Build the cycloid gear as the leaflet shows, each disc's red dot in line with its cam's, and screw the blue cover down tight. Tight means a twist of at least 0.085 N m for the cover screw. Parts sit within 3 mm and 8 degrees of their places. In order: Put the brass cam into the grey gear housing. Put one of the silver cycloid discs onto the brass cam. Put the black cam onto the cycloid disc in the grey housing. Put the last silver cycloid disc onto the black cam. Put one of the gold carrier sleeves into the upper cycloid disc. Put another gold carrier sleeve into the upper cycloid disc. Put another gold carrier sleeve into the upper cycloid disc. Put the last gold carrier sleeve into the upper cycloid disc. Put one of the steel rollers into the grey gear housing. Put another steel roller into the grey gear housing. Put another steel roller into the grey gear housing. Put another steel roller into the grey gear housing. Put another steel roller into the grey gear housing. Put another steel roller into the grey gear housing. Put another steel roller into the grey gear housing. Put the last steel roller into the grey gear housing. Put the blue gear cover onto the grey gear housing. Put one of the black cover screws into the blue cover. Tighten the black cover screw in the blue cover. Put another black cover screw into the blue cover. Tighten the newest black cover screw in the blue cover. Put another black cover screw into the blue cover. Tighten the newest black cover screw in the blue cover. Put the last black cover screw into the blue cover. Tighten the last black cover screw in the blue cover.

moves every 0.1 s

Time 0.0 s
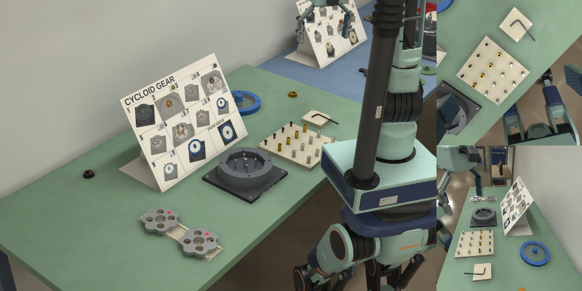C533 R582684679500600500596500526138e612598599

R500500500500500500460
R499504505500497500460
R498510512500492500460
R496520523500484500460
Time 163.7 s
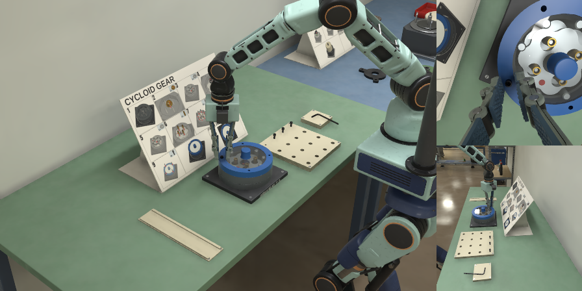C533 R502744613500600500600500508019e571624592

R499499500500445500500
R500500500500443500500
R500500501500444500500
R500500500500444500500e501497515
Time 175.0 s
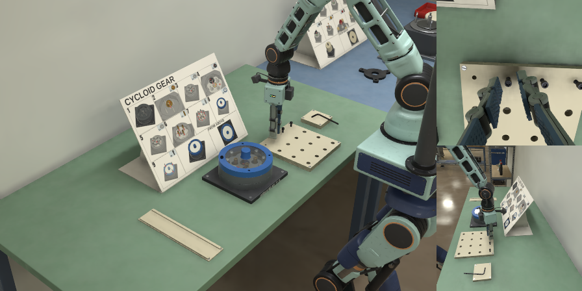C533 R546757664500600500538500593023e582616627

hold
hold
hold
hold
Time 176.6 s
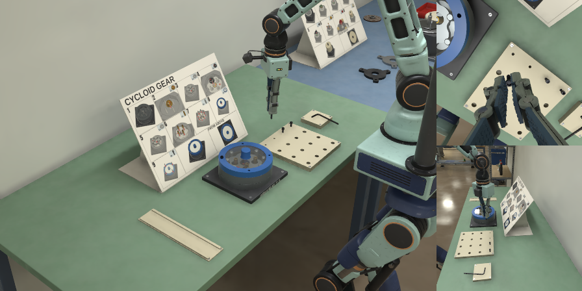C533 R541727650500600501470499595009e601603616

R487500464499451500500
R486500463499450500500
R487500464499450500500
R487500463500450500500
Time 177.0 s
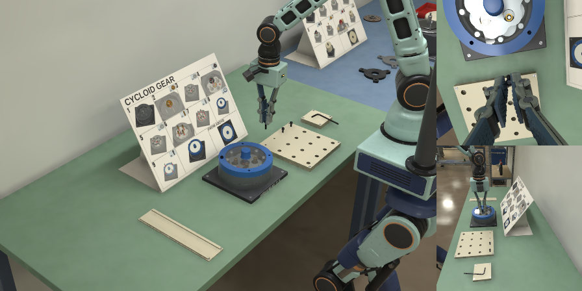C533 R535727634500600500413500549009e601603614

R487500464500451500500
R487500464499451500500
R486500464499450500500
R486500463500449500500
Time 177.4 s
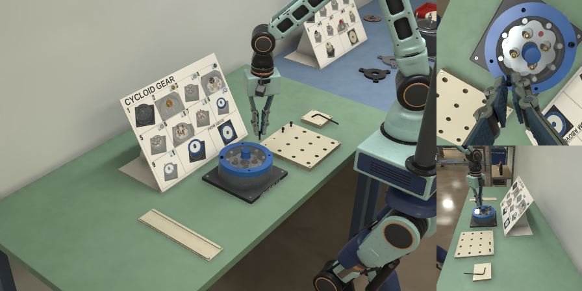C533 R529727618500600501403500476009e598604613

R487500463500450500500
R487500463499450500500e490505495
R487502466499453500500
R490511471499461501500
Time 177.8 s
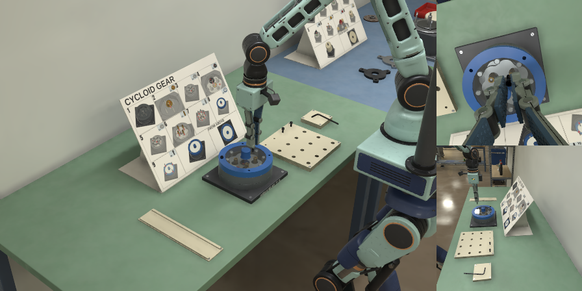C533 R523728603500600501445501417009e593607611

R493520479499471501500
R497524489500484500500
R499521496500495500500
R500512500
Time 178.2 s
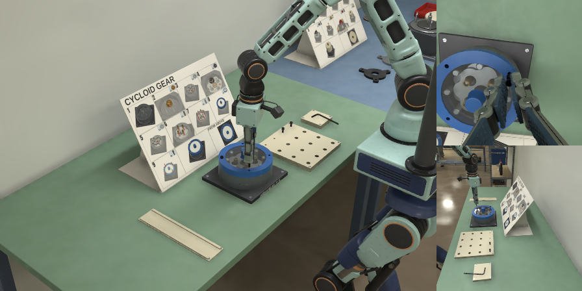C533 R521737597500600501469501405009e587611611

hold
hold
hold
R499503500
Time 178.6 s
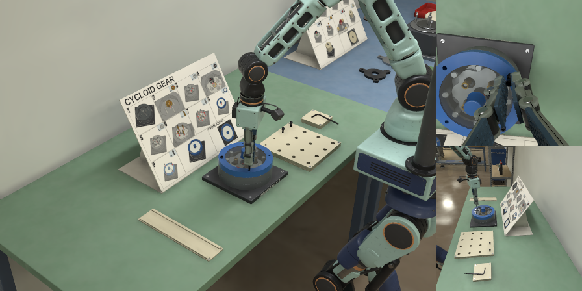C533 R522738597500600500469500405009e586611612

R499507499
hold
hold
R500500500
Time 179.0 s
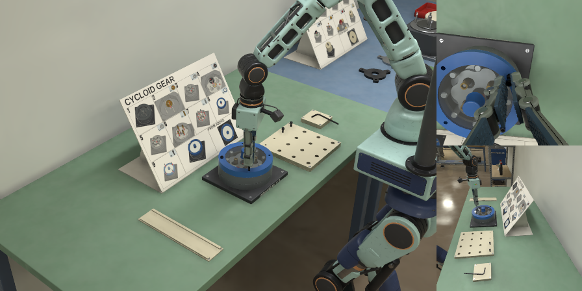C533 R521738597500600501469501405009e585611611

R500496500499500500500
hold
hold
hold
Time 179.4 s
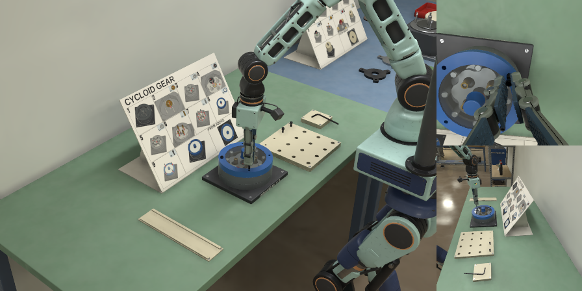C533 R521737597500600500469500405009e586611612

R500504500
R500507500
R500506500
hold
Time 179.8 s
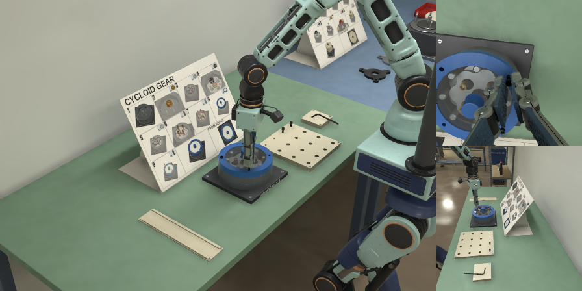C533 R521739597500600500469500405009e585612612

hold
hold
R500504499500479501500
R500507499500459501500
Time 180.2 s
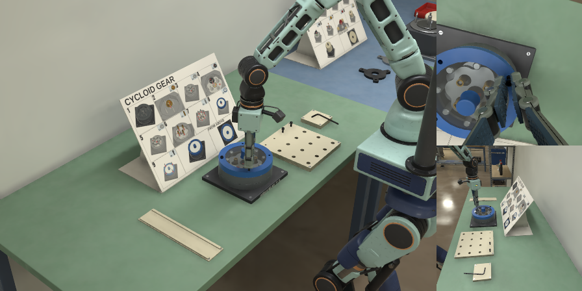C533 R521741597499600500490500400009e585612613

R500507500500458500500e493507522
R501506500500465500500e493509530
R501505500500469500500e492515542
R500503499499476500500e492517543
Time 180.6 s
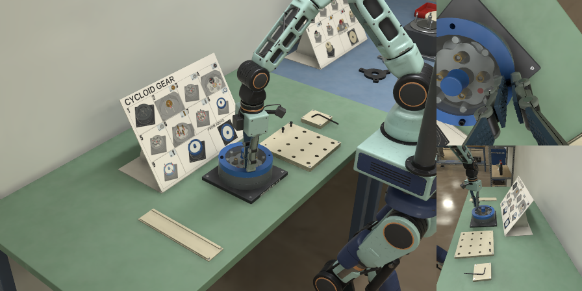C533 R521743597498600501541502409009e582616626

R499502500499490500500e495514530
R499502499499518499500
R500502499500544499500
R500501499500557499500
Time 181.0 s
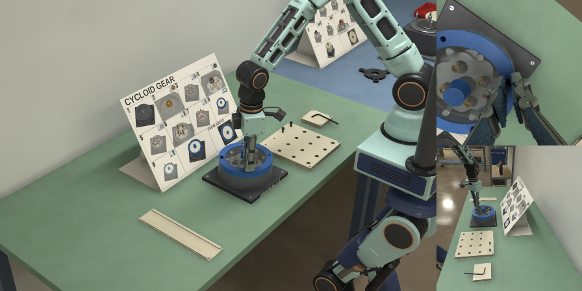C533 R521744597500600500506500400008e580618630

R500501499500560499500
R500501499500560500500
R500501499500560500500
R499501499500560500500
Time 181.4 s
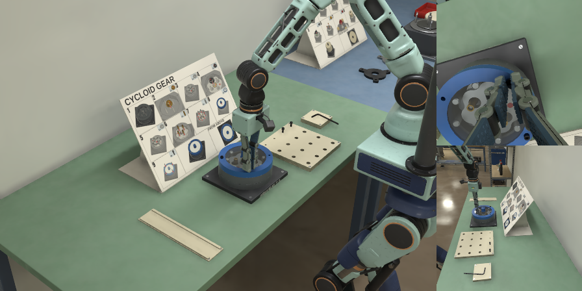C533 R521743597500600500426500433008e582615622

R499501499500561499500
R499501499500560499500
R499501499500559500500
R499501499500560500500
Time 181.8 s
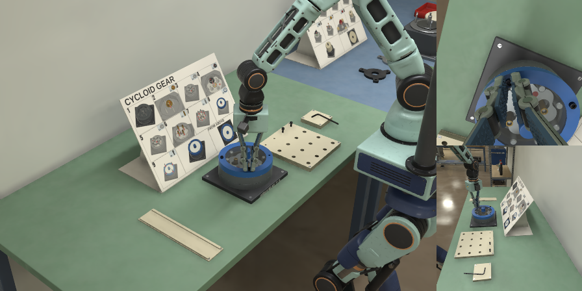C533 R521743597500600500401500515008e582614614

R499501499500560500500
R499501500500560500500
R500501500500560500500
R500501500500560499500
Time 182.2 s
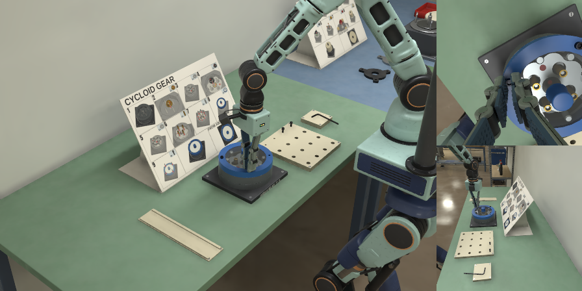C533 R521743597500600499451501587008e583612607

R500502500500560499500
R500502500500560499500
R500502500501560500500
R500502500501560499500
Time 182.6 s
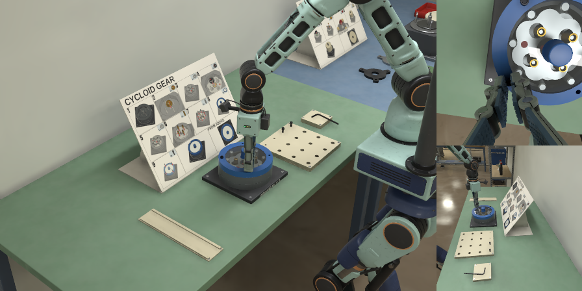C533 R521743597500600500536501593008e584612600

R500502500500561499500
R500502500500560500500
R500502499500559500500
R500502499500561500500
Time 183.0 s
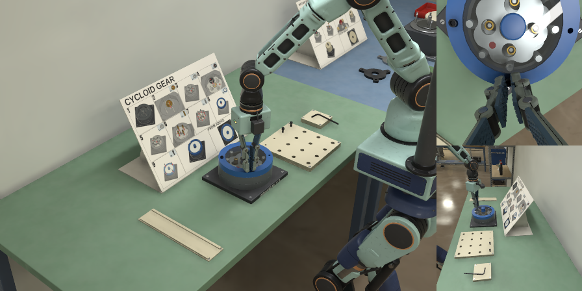C533 R521743597500600499595501530008e584613594

R500502499500560499500
R500502499500560499500
R500502499500560499500e501505476
R500502499501561500500
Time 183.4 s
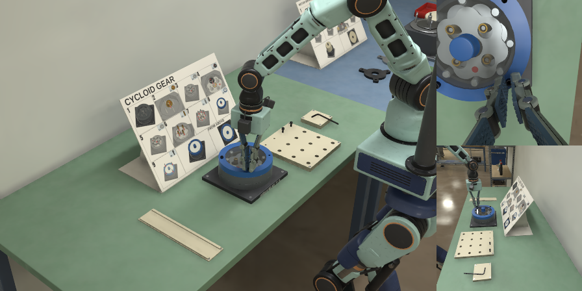C533 R521743596500600498583499445008e585614585

R500502499501559500500
R500502499500560499500
R499502499500560499500
R500502499500561500500
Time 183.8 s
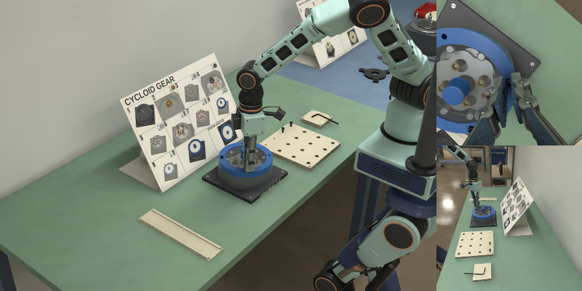C533 R521743596500600499508499400008e585617577

R500503499501557500500e501517465
R499502499501535500500
Re500509485
R499502499500502500500
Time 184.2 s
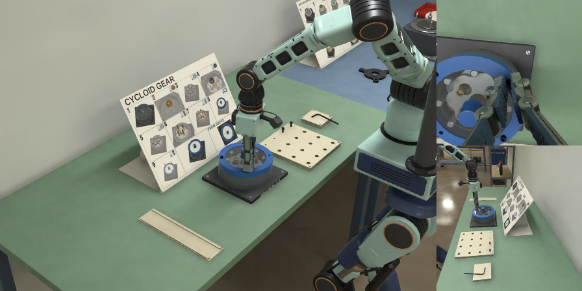C533 R521743596500600499467499406008e586622567

hold
R499502499500496500511e499502497
R500502500500475500500e499502498
R500502500500454500500
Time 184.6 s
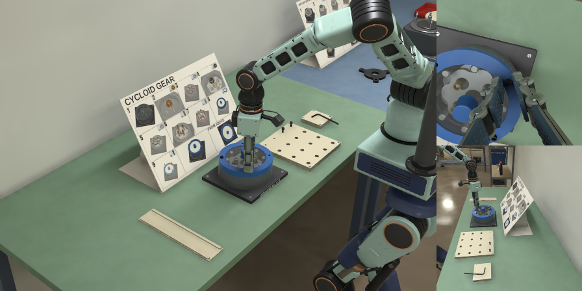C533 R521744596500600499490499401018e586622566

R500502501500444500500
R500499501500443500500
R500498500500444500500
R500499500500444500500
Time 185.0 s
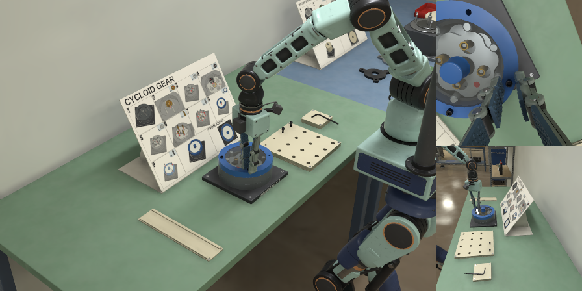C533 R521744596500600500568500427019e585618574

R500500500499444500500
R500500500499445500500
R500500500500444500500
R500500500500444500500
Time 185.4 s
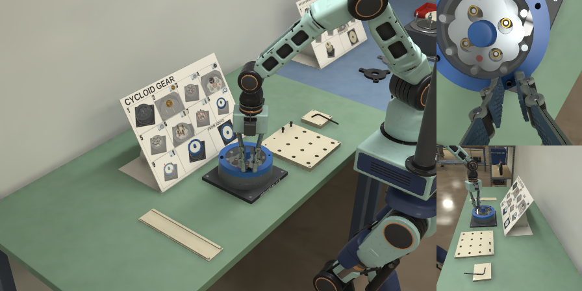C533 R521744597500600500600500502019e585615583

R500500500499444500500
R500499501499445500500
R500500500500445500500
R500500500500445500500
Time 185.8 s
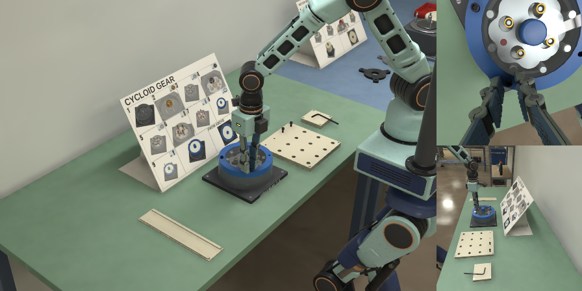C533 R521744597500600500565500576019e584613591

R500500500500444500500
R500500501500445500500
R500500500500445500500e499499513
R500500500500444500500
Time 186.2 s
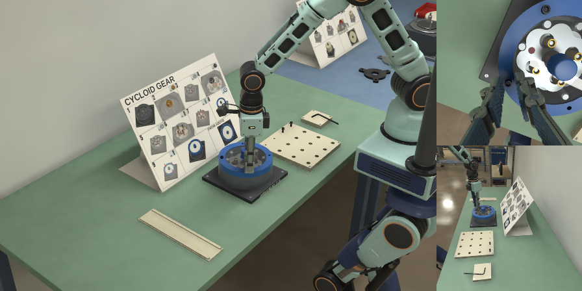C533 R521744597500600500488500599019e584613598

R500500500500443500500
R500500500500444500500
R500500500500445500500
R500500500500445499500
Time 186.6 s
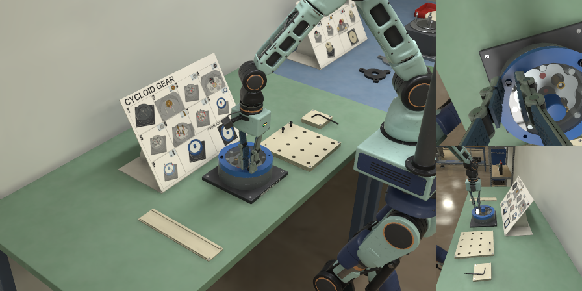C533 R521744597500600501417499556019e583612605

R500500500500445499500
R500501500499445500500e498501513
R500501500499445500500
R500500499500445500500
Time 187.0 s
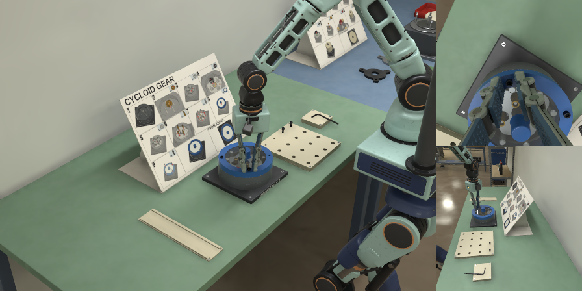C533 R521744597500600500403500477019e582613611

R500500500500443500500
R500500500500444500500
R500500500500444500500
R500500500500444500500
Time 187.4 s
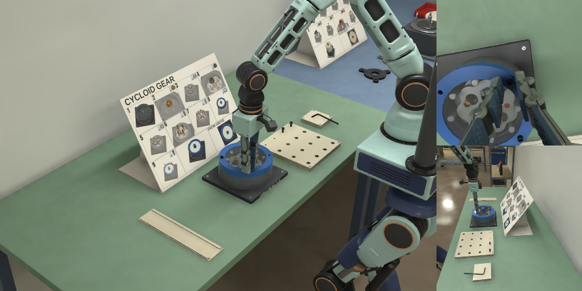C533 R521744597500600501452501412019e581615618

R500501500499444500500
R500501500499445500500e499505516
R500501500500445500500e498508520
R501500499500448500500e495515535
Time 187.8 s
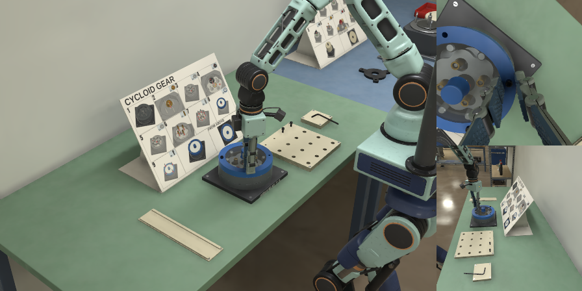C533 R521744597500600501532501405019e580617627

R500500501500468500500e496514532
R499500501499488500500
hold
R500500499500500500500
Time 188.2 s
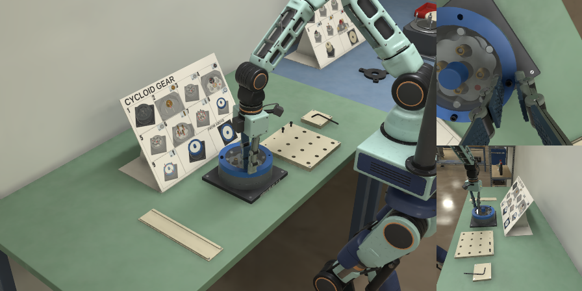C533 R521744597500600501551500414019e579621635

R500500500500500500481
hold
hold
hold
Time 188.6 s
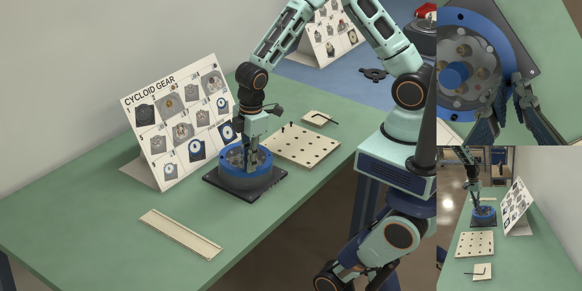C533 R521744597500600501551500414009e579621635

hold
hold
R500500500500503500500
R500499500500522500500e500500501
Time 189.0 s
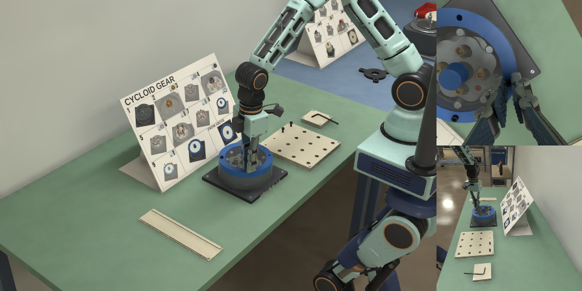C533 R521744597500600501546500411009e579621635

R500499500500544500500
R500499500500556500500
R500499500501559500500
R500499500501560500500
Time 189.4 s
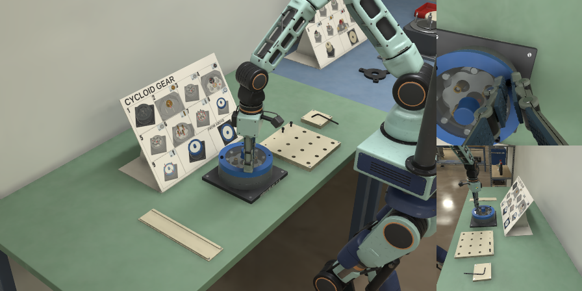C533 R521744597500600501465501406009e580618629

R500499500500560500500e504491475
R500499500500559500500
R500499500501560500500
R500499500501560499500
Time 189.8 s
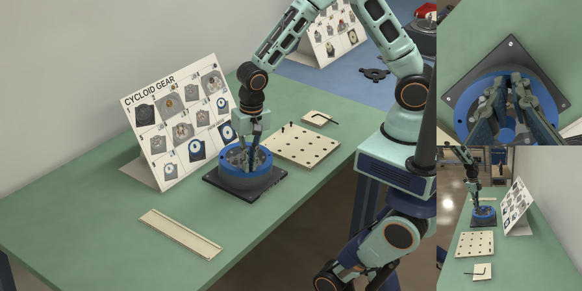C533 R521744597500600500405500469009e582615620

R500499500500559500500
R500499500500559500500
R500499500500559500500
R500499500500560500500
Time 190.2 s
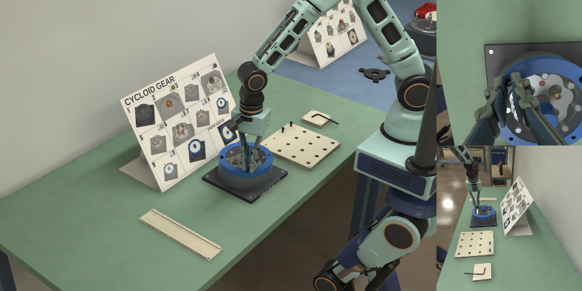C533 R521744597500600500416500555009e582613612

R500499500500560500500
R500499500500559500500
R500499500500560500500
R500499500500560499500
